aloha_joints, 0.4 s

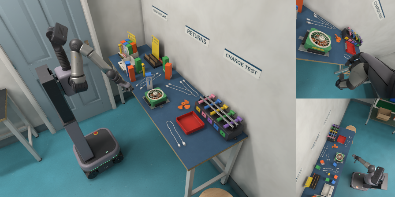R joints 167 -15 -28 141 -73 5 101, 373 -304 238, 2 1 -100, 71 -71 0, 17, tips 14 18 91, 14 58 91, 5 37 62, -9 34 55. Torso joints 774. Base. Camera -69 -1419 1260, 35 64 -69, 83 -54 -9
[2.918, -0.259, -0.484, 2.467, -1.282, 0.083, 1.766, 0.21, 0.014, 0.018, 0.091, 0.014, 0.058, 0.091, 0.005, 0.037, 0.062, -0.009, 0.034, 0.055, 0.774, 0.000, 0.000, 0.000]

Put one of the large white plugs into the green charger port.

[2.927, -0.212, -0.180, 2.338, -0.912, -0.329, 1.791, 0.21, 0.014, 0.019, 0.090, 0.014, 0.060, 0.091, 0.005, 0.037, 0.062, -0.009, 0.034, 0.056, 0.774, 0.000, 0.000, 0.000]
